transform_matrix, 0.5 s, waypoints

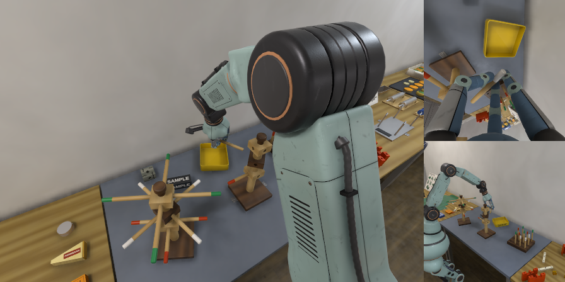R 531 -125 219, 24 -28 -93, 62 -69 37, 17, tips 0 -9 145, 13 16 156, -16 12 156. Base. Head -29 42. Camera 46 170 730, 65 -35 -67, -48 -88 0
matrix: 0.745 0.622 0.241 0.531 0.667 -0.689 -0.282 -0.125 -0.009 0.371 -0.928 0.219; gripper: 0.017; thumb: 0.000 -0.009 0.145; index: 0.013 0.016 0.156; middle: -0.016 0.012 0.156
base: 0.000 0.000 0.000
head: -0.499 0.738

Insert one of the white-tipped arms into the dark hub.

matrix: 0.633 0.769 0.096 0.489 0.757 -0.587 -0.286 -0.094 -0.164 0.254 -0.953 0.207; gripper: 0.001; thumb: 0.000 -0.003 0.142; index: 0.013 0.012 0.156; middle: -0.016 0.008 0.155
base: 0.000 0.000 -0.001
head: -0.496 0.738
